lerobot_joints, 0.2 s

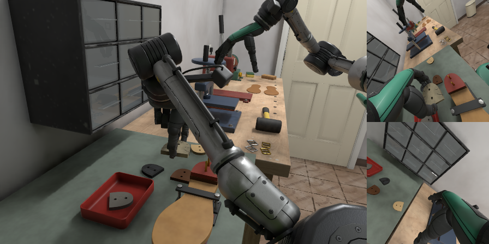R joints 97 63 -57 118 -103 98 -131, 463 -229 275, 0 0 -100, 100 0 0, 96, tips 15 -12 123, 21 106 124, 4 106 125, -13 107 122, -28 104 102. L joints 72 38 -44 88 93 -91 -38, 522 125 156, -1 -1 -100, -14 99 -1, 51, tips 15 -13 124, 24 -79 125, 6 -79 125, -10 -41 58, -22 -41 52. Torso joints 265. Base. Camera 356 589 400, 29 -88 -36, -94 -33 5
{"right_j1.pos": 97.3, "right_j2.pos": 63.3, "right_j3.pos": -56.8, "right_j4.pos": 117.8, "right_j5.pos": -103.2, "right_j6.pos": 97.6, "right_j7.pos": -130.9, "right_grip.pos": 100, "right_thumb_x.pos": 14.9, "right_thumb_y.pos": -12.0, "right_thumb_z.pos": 123.1, "right_index_x.pos": 21.1, "right_index_y.pos": 105.6, "right_index_z.pos": 124.2, "right_middle_x.pos": 3.9, "right_middle_y.pos": 106.3, "right_middle_z.pos": 125.3, "right_ring_x.pos": -12.6, "right_ring_y.pos": 106.7, "right_ring_z.pos": 121.6, "right_little_x.pos": -28.1, "right_little_y.pos": 104.4, "right_little_z.pos": 102.2, "left_j1.pos": 72.3, "left_j2.pos": 37.8, "left_j3.pos": -43.5, "left_j4.pos": 87.6, "left_j5.pos": 93.3, "left_j6.pos": -90.7, "left_j7.pos": -38.3, "left_grip.pos": 53, "left_thumb_x.pos": 14.9, "left_thumb_y.pos": -12.8, "left_thumb_z.pos": 124.3, "left_index_x.pos": 24.1, "left_index_y.pos": -79.5, "left_index_z.pos": 125.3, "left_middle_x.pos": 6.1, "left_middle_y.pos": -78.5, "left_middle_z.pos": 125.0, "left_ring_x.pos": -10.0, "left_ring_y.pos": -41.3, "left_ring_z.pos": 57.6, "left_little_x.pos": -21.7, "left_little_y.pos": -40.7, "left_little_z.pos": 52.3, "t1.pos": 265.0, "forward.pos": 0.0, "left.pos": 0.0, "turn_left.pos": 0.0}

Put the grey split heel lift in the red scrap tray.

{"right_j1.pos": 97.4, "right_j2.pos": 63.3, "right_j3.pos": -56.7, "right_j4.pos": 117.8, "right_j5.pos": -103.1, "right_j6.pos": 97.6, "right_j7.pos": -130.9, "right_grip.pos": 100, "right_thumb_x.pos": 14.9, "right_thumb_y.pos": -12.0, "right_thumb_z.pos": 123.1, "right_index_x.pos": 21.1, "right_index_y.pos": 105.6, "right_index_z.pos": 124.3, "right_middle_x.pos": 3.9, "right_middle_y.pos": 106.3, "right_middle_z.pos": 125.3, "right_ring_x.pos": -12.6, "right_ring_y.pos": 106.7, "right_ring_z.pos": 121.6, "right_little_x.pos": -28.1, "right_little_y.pos": 104.3, "right_little_z.pos": 102.2, "left_j1.pos": 74.5, "left_j2.pos": 34.7, "left_j3.pos": -44.4, "left_j4.pos": 76.1, "left_j5.pos": 89.6, "left_j6.pos": -88.9, "left_j7.pos": -41.7, "left_grip.pos": 38, "left_thumb_x.pos": 16.2, "left_thumb_y.pos": -30.1, "left_thumb_z.pos": 122.3, "left_index_x.pos": 23.0, "left_index_y.pos": -69.4, "left_index_z.pos": 124.2, "left_middle_x.pos": 6.0, "left_middle_y.pos": -69.4, "left_middle_z.pos": 123.0, "left_ring_x.pos": -10.0, "left_ring_y.pos": -42.2, "left_ring_z.pos": 55.8, "left_little_x.pos": -21.3, "left_little_y.pos": -40.7, "left_little_z.pos": 52.3, "t1.pos": 265.0, "forward.pos": 0.1, "left.pos": -0.1, "turn_left.pos": 0.0}
